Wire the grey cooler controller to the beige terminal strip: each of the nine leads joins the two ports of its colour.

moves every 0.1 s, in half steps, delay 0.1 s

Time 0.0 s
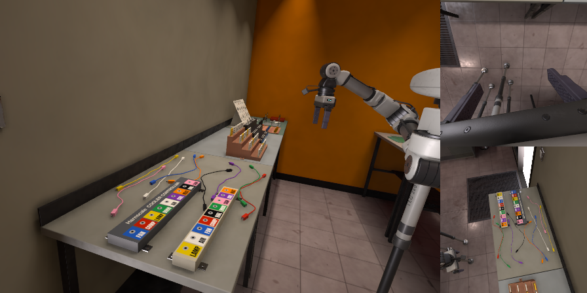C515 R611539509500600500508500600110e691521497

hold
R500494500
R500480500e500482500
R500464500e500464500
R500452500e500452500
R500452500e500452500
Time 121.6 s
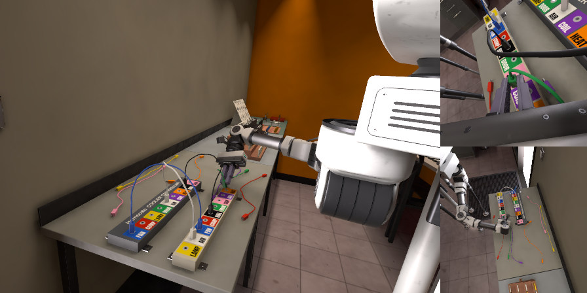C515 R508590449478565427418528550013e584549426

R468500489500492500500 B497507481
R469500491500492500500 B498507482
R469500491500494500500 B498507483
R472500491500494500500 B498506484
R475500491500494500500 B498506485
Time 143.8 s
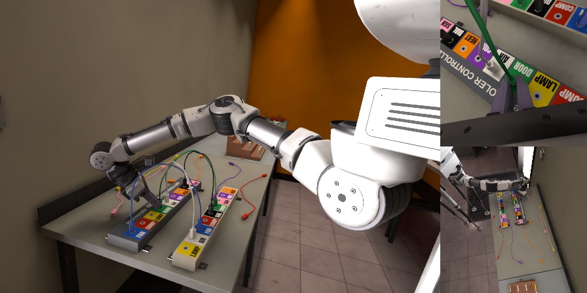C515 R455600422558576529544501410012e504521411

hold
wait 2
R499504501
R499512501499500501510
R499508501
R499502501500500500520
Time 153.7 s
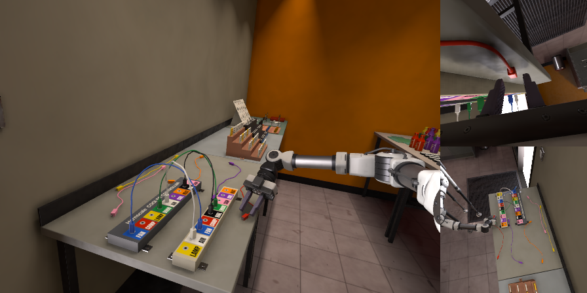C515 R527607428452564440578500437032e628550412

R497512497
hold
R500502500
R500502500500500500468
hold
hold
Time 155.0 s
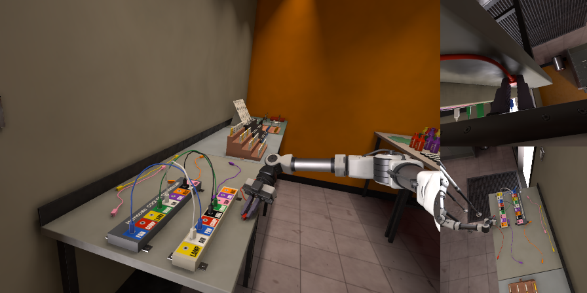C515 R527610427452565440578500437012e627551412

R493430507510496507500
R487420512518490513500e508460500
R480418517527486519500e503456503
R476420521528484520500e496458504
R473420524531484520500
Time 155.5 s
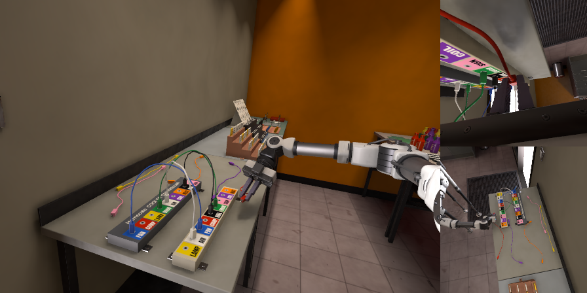C515 R523592430450568446581516444012e628543412

R473420526531484520500
R471422525532482519500
R471422525531482518500
R471422525532482516500e482460504
R470422526532482516500e479462504
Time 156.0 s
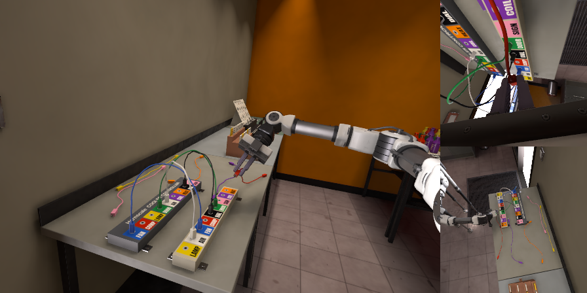C515 R515570437445573458584544467012e625533413

R467422523532480516500e477464502
R466422519534480515500e474464502
R463422513534482515500e476460501
R459424506535482513500
R453430498534480512500
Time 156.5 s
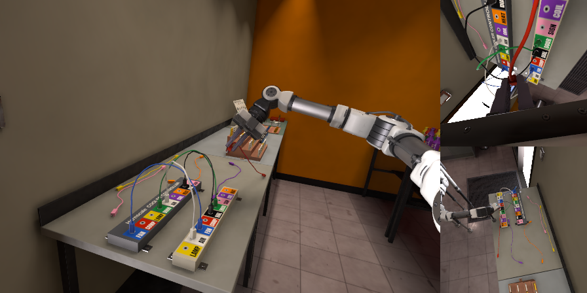C515 R508552441442575469580559494012e619525414

R449438485534480509500
R445456466534480509500e477468497
R446472449534480509500e487472496
R453494437534480509500e494482497
R462514431535480508500e507488496
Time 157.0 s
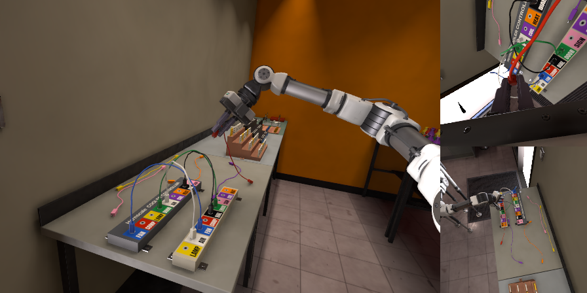C515 R495540434440578481573563526012e613517414

R477536433534480506500e516496496
R493548438535478505500e524502496
R508558445534478503500e531504495
R519564451534480503500e537504492
R528570459535480502500e541504491
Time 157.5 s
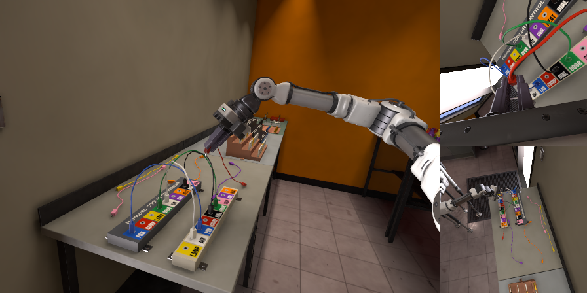C515 R492551418438579494563553557012e617516413

R532572467535480499500e537508492
R533574471535478499500e533502491
R532574472534480498500
R529576475534480498500
R522578479535480496500
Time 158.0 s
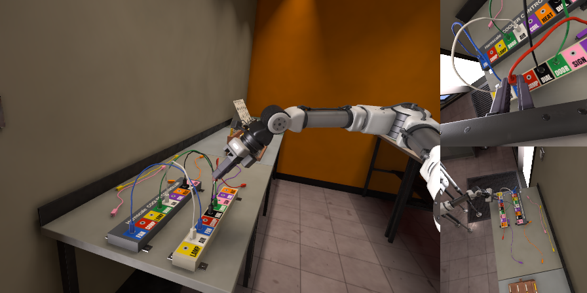C515 R500569410438578507550532581012e626516410

R506582486534480495500
R492582494534480495500e470516512
R474574505531482495500e456522518
R467562512526486495500
R466548514516492496500
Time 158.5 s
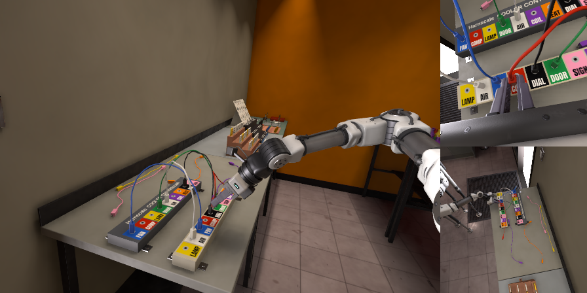C515 R498589408439577519535505593012e623521412

R473536512509496497500
R484520507
hold
hold
hold
R501504496499500501490
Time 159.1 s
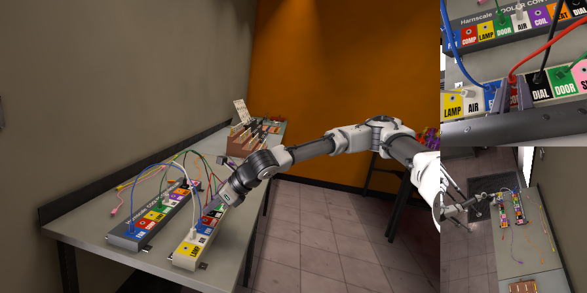C515 R494595409439576521533500595012e615526415

R502510493
R503512494500500500500
R501510499
R500512500
R500514500
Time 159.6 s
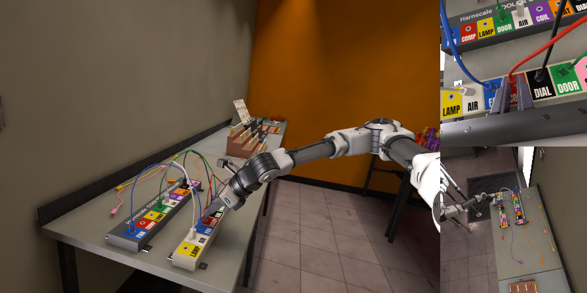C515 R494597408439576521533500595012e616528415

R500516500
R500518500
R501526501499500496500
R501534501497500494500e489504503
R503542500496500493500
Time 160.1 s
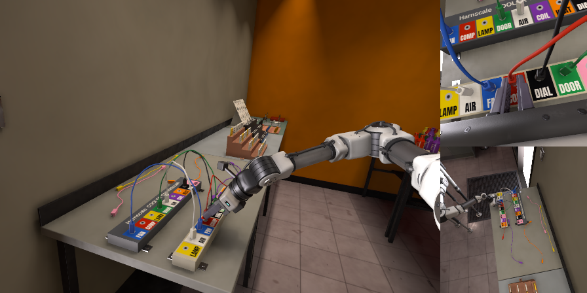C515 R494599408438575522532499595012e616531415

R501544499495502491500
R501544499
R501540499
R501520499496500493500
R501506499499500496500
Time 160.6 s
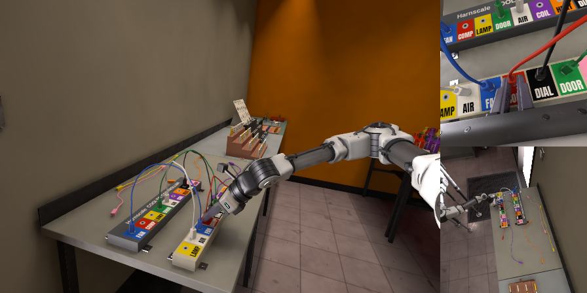C515 R494600408438575522533500594012e615531416

R501500499
R501496499
R501494499499500499500
hold
hold
R501504499
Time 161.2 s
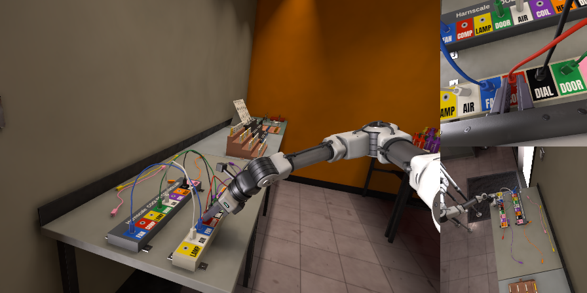C515 R494600409439577521533500594012e615530416

R501512499500500500510
R501508499
R501502499499500499520
R501500499
hold
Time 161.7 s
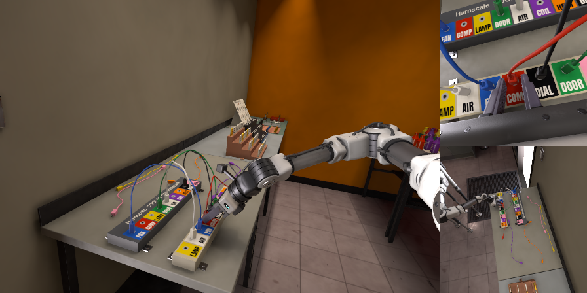C515 R494600408439576521533500594032e615531416

hold
R503496500e501490499
R516480496e514476495
R531456489e530460488
R546434484e551446481
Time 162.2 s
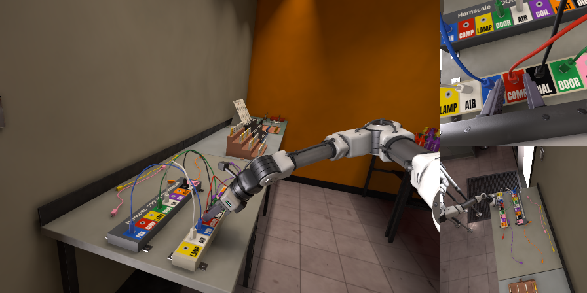C515 R496597408439577521533500594032e616529415

R553424480e561438474
R550410483e559424466
R543400487e554426461
R541398508e560462464
R545406529e569484465
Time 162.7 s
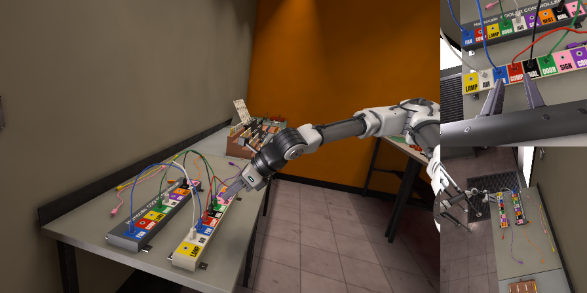C515 R508576404439576521533500594032e630512408

R553424546e571492462
R554438551e566492462
R550452546e554500467
R540464539e543506475
R525480523500498500500e524504485
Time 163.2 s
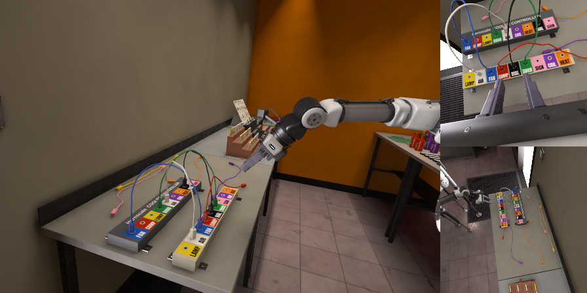C515 R520559415439576521533500594032e646510399

hold
hold
hold
hold
B501500500
B507499500
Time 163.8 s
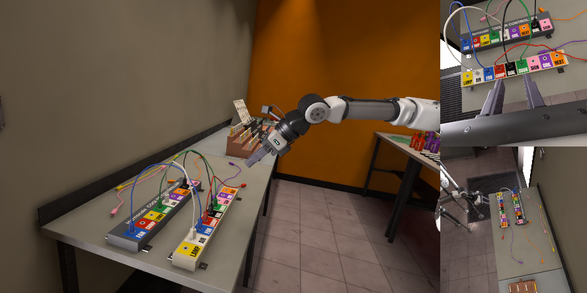C515 R522557417439576521532500595032e649510397

B517496500
B531493500
B543490500
R499504504 B553488500
B560486500
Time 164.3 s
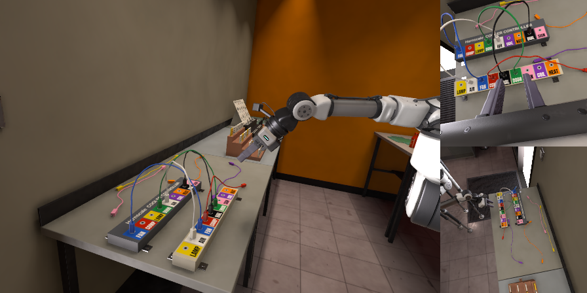C515 R516557429439576521532500595032e644510407

B566485500
B568485500
B567485500
B562486501
B556487501
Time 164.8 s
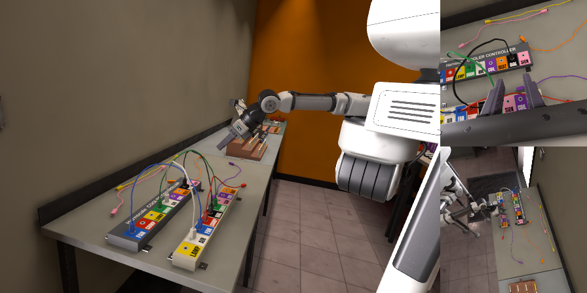C515 R500557459439576521532500595032e628510436

B547490500
B536492500
B524495500
B511497500
hold
